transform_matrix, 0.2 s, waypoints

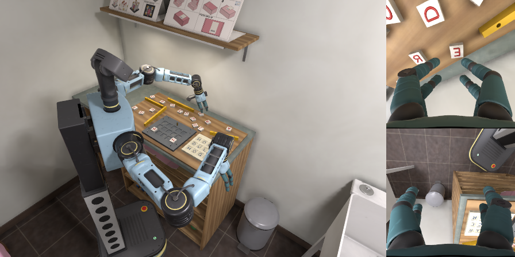R 393 -343 163, 0 0 -100, -50 86 0, 112, tips 19 -66 131, 19 66 131, -19 66 131, -19 -66 131. L 662 267 80, 28 -7 -96, 21 98 -1, 37, tips 18 26 131, 19 -27 131, -19 -26 131, -19 26 131. Base. Camera -15 -844 967, 37 68 -64, 90 -44 5
right matrix: -0.864 -0.503 -0.003 0.393 -0.503 0.864 0.001 -0.343 0.002 0.003 -1.000 0.163; gripper: 0.112; thumb: 0.019 -0.066 0.131; index: 0.019 0.066 0.131; middle: -0.019 0.066 0.131; ring: -0.019 -0.066 0.131
left matrix: -0.938 0.208 0.279 0.662 0.197 0.978 -0.068 0.267 -0.287 -0.009 -0.958 0.080; gripper: 0.037; thumb: 0.018 0.026 0.131; index: 0.019 -0.027 0.131; middle: -0.019 -0.026 0.131; ring: -0.019 0.026 0.131
base: 0.000 0.000 0.000

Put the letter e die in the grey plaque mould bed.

right matrix: -0.865 -0.503 -0.003 0.392 -0.503 0.865 0.001 -0.343 0.002 0.003 -1.000 0.163
left matrix: -0.955 0.061 0.290 0.675 0.059 0.998 -0.015 0.283 -0.291 0.003 -0.957 0.074; index: 0.019 -0.026 0.131
